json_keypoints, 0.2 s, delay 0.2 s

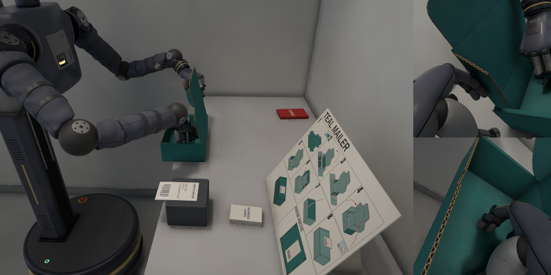R 528 -47 767, 1 1 -100, 17 99 1, 70, tips 14 2 124, 24 86 125, 6 88 125, -10 41 65, -22 40 59. L 559 147 884, 27 -32 -91, -57 70 -42, 48, tips 15 -14 125, 22 -75 125, 6 -79 125, -10 -40 66, -21 -39 59. Base. Camera 662 -1011 1380, -4 86 -51, 100 4 -1
{"right": {"points": [527.2, -47.5, 886.6, 520.2, -90.8, 766.3, 535.6, -2.5, 767.0], "thumb": [14.0, 2.3, 124.1], "index": [24.1, 86.2, 125.2], "middle": [6.5, 87.7, 124.6], "ring": [-9.7, 40.6, 65.0], "little": [-21.5, 39.6, 58.7]}, "left": {"points": [527.3, 186.1, 992.9, 539.9, 171.3, 869.7, 579.0, 123.5, 898.2], "thumb": [15.3, -14.0, 124.7], "index": [22.2, -75.0, 125.1], "middle": [6.3, -79.2, 125.2], "ring": [-9.7, -40.3, 65.9], "little": [-21.5, -39.0, 59.4]}, "base": [0.0, 0.0, 0.000]}

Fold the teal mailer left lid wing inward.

{"right": {"points": [526.9, -49.2, 874.5, 519.3, -92.9, 754.6, 534.5, -6.2, 754.4], "thumb": [15.5, 5.2, 124.7], "index": [24.0, 87.7, 125.4], "middle": [6.3, 88.8, 124.9], "ring": [-9.7, 40.6, 65.2], "little": [-21.2, 39.6, 58.3]}, "left": {"points": [524.9, 102.9, 995.3, 539.2, 94.8, 871.3, 594.9, 61.7, 900.1], "thumb": [14.9, -13.4, 124.3], "index": [25.1, -81.5, 125.2], "middle": [6.4, -79.1, 125.2], "ring": [-9.8, -40.4, 66.0], "little": [-21.0, -38.8, 59.5]}, "base": [-0.1, 0.0, 0.000]}
